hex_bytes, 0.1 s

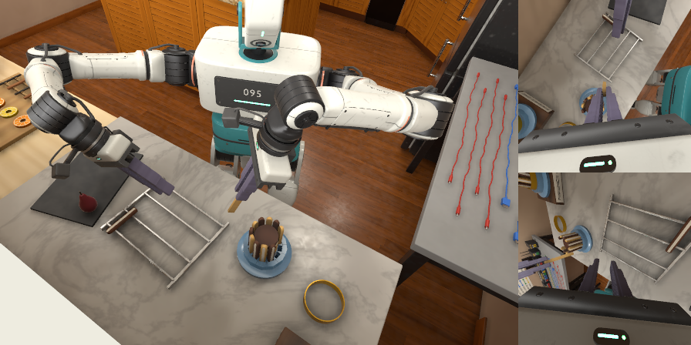R -193 577 415, 60 80 -4, -71 55 44, 27. L -10 521 372, -32 95 5, -14 -10 98, 9. Base. Camera 1618, 4 77 63, 100 -5 0

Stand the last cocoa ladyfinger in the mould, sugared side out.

82A8697EC78B7D75D3CA07A27CB7E18017BFA23F28800800800
